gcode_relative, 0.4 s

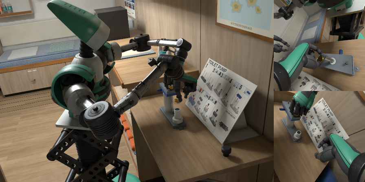R 489 -142 1043, 0 -1 -100, 65 76 -1, 10, tips 15 29 124, 15 65 125, 7 43 74, -10 40 66, -22 39 59. L 442 94 989, -2 0 -100, 58 82 -1, 2, tips 4 -36 124, 28 -60 126, 7 -45 70, -10 -42 62, -21 -41 56. Base. Camera 434 -1132 1550, -13 90 -42, 99 9 -10

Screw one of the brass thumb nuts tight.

T1 G91 G1 X0.0 Y0.0 Z0.0 A0.0 B0.0 C0.0 S9.6
T2 G91 G1 X0.0 Y0.0 Z0.0 A0.0 B0.0 C0.0 S8.6
T2 M100 (thumb) -5.5 16.6 1.6
T2 M100 (index) 3.3 -15.9 2.8
